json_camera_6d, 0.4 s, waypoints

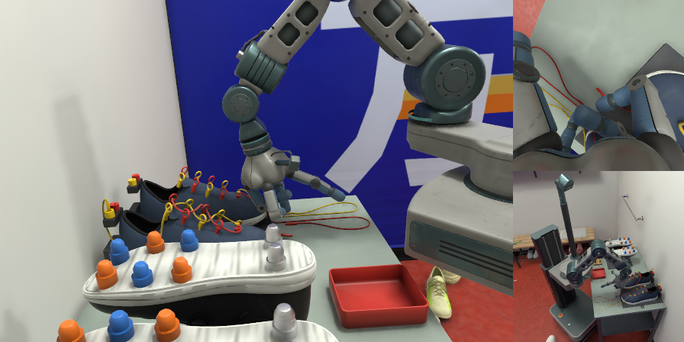R 59 101 837, 34 89 29, -94 28 21, 82, tips 0 -125 137, 8 0 130, 0 -24 98, -60 0 157. Base. Camera 433, -7 -94 -34
{"arm": {"position": [0.059, 0.101, 0.837], "rotation": [-0.109, 0.347, -0.932, -0.935, 0.282, 0.214], "gripper": 0.082, "thumb": [0.000, -0.125, 0.137], "index": [0.008, 0.000, 0.130], "middle": [0.000, -0.024, 0.098], "ring": [-0.060, 0.000, 0.157]}, "base": [0.000, 0.000, 0.000]}

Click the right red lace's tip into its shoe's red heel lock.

{"arm": {"position": [0.057, 0.105, 0.838], "rotation": [0.023, 0.346, -0.938, -0.941, 0.324, 0.096], "gripper": 0.082, "thumb": [0.000, -0.126, 0.135], "index": [0.008, 0.000, 0.130], "middle": [0.000, -0.024, 0.098], "ring": [-0.062, 0.000, 0.157]}, "base": [0.000, 0.000, 0.000]}
